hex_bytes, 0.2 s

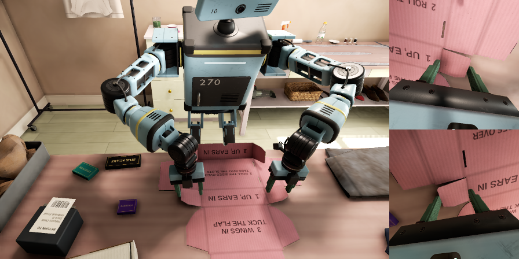R -8 650 486, 9 100 0, 99 -9 5, 66. L 311 651 504, -9 100 0, 99 9 6, 66. Base. Camera 687, 1 61 79, 100 -1 0

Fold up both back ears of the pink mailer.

80585C7598008008006BA8087A575B8008008006BC800800800
